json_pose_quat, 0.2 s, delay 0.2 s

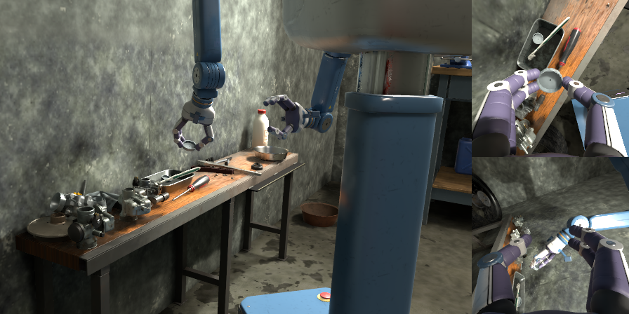R 397 43 266, -46 88 12, 26 0 97, 58, tips 0 -38 145, 12 37 147, -12 37 147. L 485 260 169, 46 9 -88, -30 -92 -25, 32, tips 0 26 145, 12 -24 146, -12 -24 146. Camera -862 554 460, 93 -30 -23, -30 -95 5
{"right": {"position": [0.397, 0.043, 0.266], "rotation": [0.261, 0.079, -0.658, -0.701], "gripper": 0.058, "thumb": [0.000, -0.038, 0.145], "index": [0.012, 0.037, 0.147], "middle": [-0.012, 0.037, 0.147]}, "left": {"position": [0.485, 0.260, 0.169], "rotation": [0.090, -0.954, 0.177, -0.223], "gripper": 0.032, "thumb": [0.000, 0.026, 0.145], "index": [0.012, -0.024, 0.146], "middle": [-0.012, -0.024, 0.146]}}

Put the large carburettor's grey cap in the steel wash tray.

{"right": {"position": [0.397, 0.044, 0.266], "rotation": [0.261, 0.079, -0.659, -0.701]}, "left": {"position": [0.526, 0.290, 0.170], "rotation": [0.168, -0.971, 0.056, -0.163], "gripper": 0.017, "thumb": [0.000, -0.001, 0.134], "index": [0.012, -0.003, 0.139], "middle": [-0.012, -0.002, 0.139]}}
